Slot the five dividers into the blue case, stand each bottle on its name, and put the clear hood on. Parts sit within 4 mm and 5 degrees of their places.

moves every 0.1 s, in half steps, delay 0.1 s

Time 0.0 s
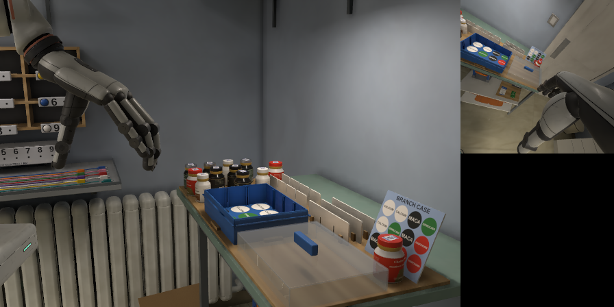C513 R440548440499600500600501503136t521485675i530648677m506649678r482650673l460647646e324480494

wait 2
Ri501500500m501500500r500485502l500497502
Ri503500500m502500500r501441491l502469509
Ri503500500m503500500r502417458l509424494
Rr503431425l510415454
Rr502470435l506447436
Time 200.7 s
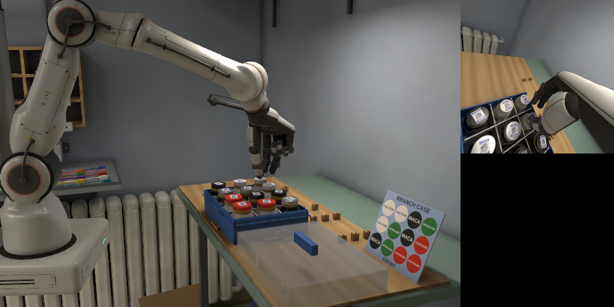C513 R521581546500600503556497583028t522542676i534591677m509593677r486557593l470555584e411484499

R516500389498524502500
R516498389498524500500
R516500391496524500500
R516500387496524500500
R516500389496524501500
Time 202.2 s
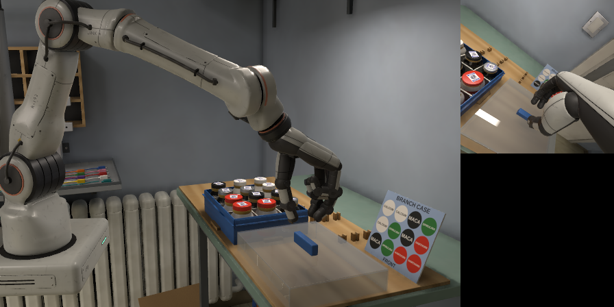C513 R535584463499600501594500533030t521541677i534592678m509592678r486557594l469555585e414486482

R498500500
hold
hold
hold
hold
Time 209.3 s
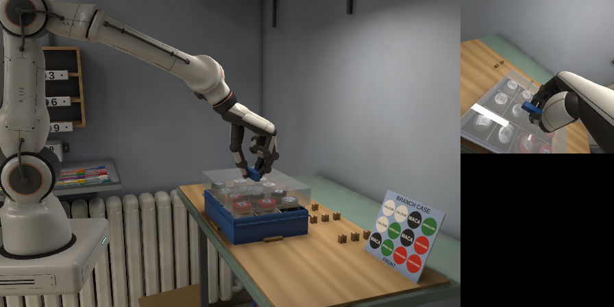C513 R511578533500600500595500532011t521550676i533582678m509582677r486561579l469559572e387479496

R498516498502502500500
R500514498
R500514500
R498514500
hold
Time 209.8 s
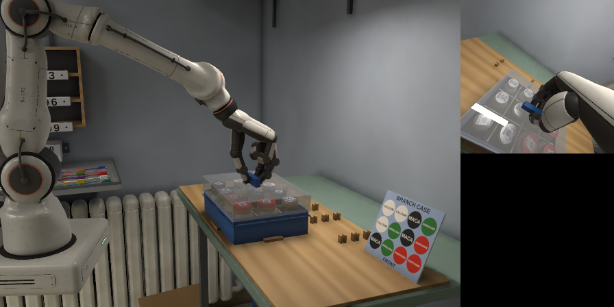C513 R512583533499600501595500531011t521550676i533582678m509582677r486561579l469559572e389479497

R498500498t501515495i499491497m500494498
hold
hold
hold
R498500500
R498504500t501512497i499493498m500495498
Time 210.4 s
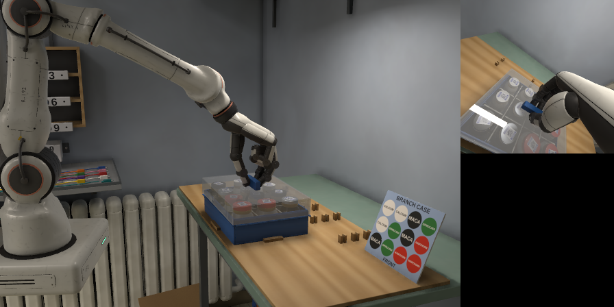C513 R512584533499600501595500531011t521550676i534582678m509583678r486561579l469559572e389479497

Rt500504499i500498499m500498499
Rt500499500i500501500m500501500
Rt500499500i500502500m500502500
Rt500498500i500502500m500502500
Rt500498500i500502500m500502500
Rt500495500i500506500m500505500r500499502l500499502
Rt500493500
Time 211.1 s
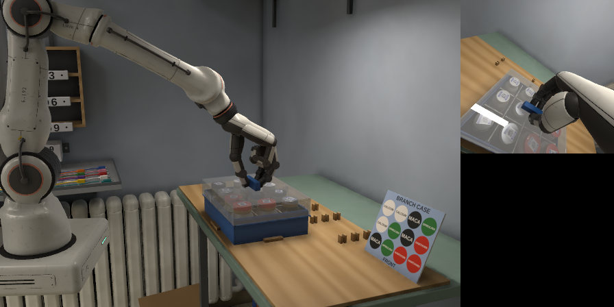C513 R512585533499600501595500531016t521548676i534585678m509585678r486561579l469559572e389479497

Rt500493500r500497509l501497507
Rt500495500r500498506l501498505
R498498498t500497500m500501500r500496506l501498508
R498488498t500498501i499500500r500498505
R498472498r500500506l501499505
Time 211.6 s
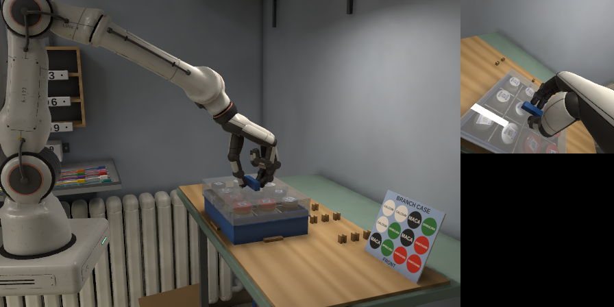C513 R511585533499600501595500531028t521540676i534590678m509590678r486557587l469556579e389479497

R496446498t501506499i499497499m500497499r500501503l501500501
R491424493t501509498i500496499m499496499r500501499l501501499
R475418475t501505499i500499500m500499500r500501499
R459426459t500496501i500506501m500506501r500500501l500500501
R453442454t499490501i500510501m500510501r500500503
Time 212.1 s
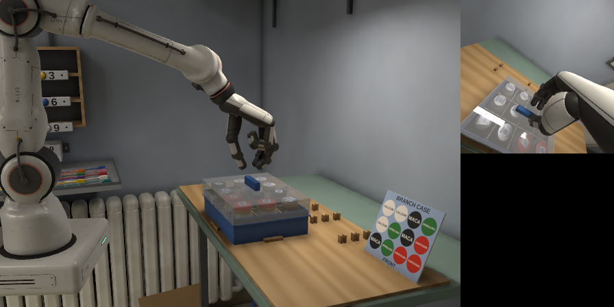C513 R509570531500600501595500531020t522546675i533587677m509587677r486557591l470556582e381479495

R457460458
R468476468
R480486479
R491494491
hold
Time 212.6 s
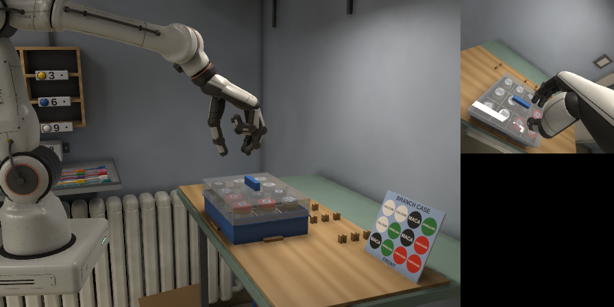C513 R500560522500600502595499531039t521536676i533597678m509597678r486557594l470556584e368480494

hold
hold
hold
hold
hold
